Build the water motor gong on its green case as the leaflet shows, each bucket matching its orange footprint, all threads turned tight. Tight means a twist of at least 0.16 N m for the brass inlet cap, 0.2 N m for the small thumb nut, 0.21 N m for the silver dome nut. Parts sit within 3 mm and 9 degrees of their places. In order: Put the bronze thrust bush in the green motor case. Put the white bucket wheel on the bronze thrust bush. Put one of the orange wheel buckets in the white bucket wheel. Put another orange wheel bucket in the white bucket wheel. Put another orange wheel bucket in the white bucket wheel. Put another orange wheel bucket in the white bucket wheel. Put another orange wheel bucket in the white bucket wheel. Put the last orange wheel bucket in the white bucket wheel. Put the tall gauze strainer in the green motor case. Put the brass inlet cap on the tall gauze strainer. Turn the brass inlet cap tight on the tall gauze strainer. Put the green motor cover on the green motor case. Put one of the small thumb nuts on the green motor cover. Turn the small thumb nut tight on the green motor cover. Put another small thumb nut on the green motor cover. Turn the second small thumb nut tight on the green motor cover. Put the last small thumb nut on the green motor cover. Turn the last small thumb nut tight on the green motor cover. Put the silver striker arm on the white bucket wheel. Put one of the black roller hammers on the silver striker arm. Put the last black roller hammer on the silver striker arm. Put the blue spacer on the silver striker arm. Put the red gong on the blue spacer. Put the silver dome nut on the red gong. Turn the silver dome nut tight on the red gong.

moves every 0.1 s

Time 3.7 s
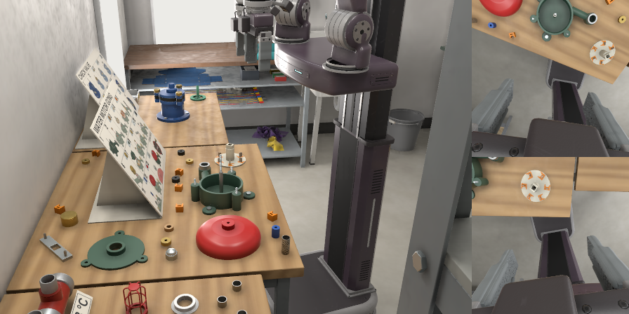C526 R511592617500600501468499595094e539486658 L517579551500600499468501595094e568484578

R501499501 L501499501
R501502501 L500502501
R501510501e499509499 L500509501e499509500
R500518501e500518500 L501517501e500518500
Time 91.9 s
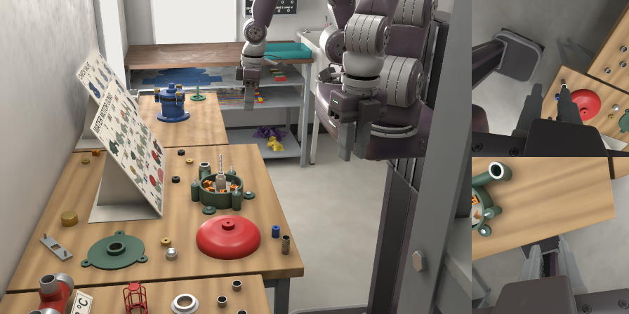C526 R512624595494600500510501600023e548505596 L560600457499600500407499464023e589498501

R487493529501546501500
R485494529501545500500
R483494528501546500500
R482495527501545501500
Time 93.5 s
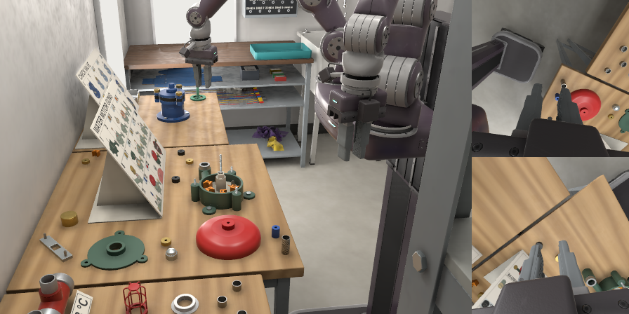C526 R476618629504599510594500467023e527518610 L560600457499600499407499464023e589498501

R501499500500500500500
hold
B506499500
B516497500
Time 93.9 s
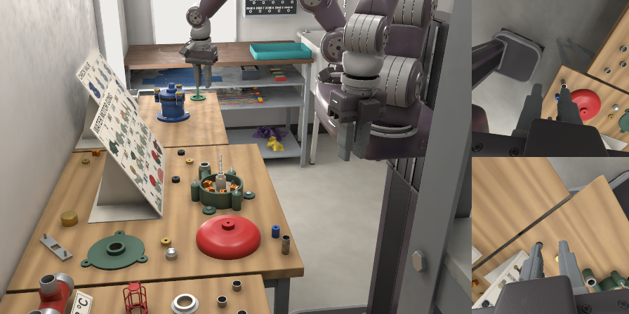C526 R476617630504599510594500467023e526518610 L560600457499600499407499464023e589498502

B528495500
B539493500
B548491500
B554489500
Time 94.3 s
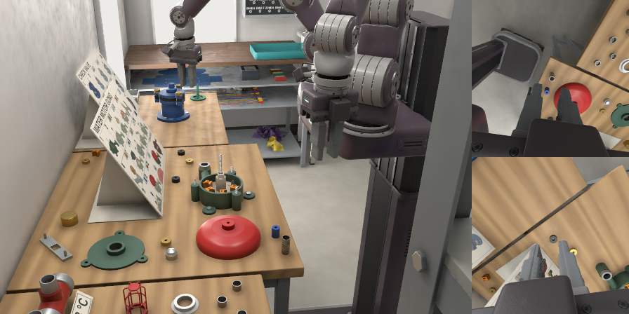C526 R460618630504599510594500467023e510518611 L544600458499600500407499464023e573498502

B560488500
B562489499
B562489499
B561489500
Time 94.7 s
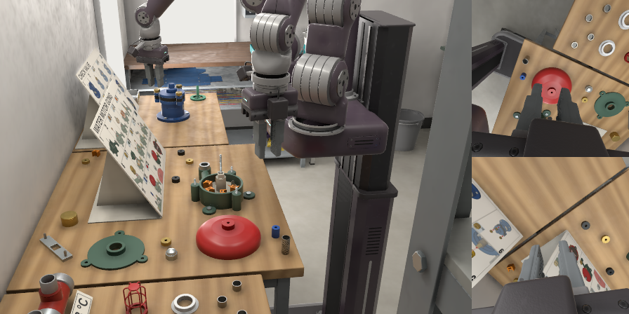C526 R433618632504599510594500467023e484518613 L516600460499600499407499464023e546498504

B558489500
B553490500
B544491500
B534493500
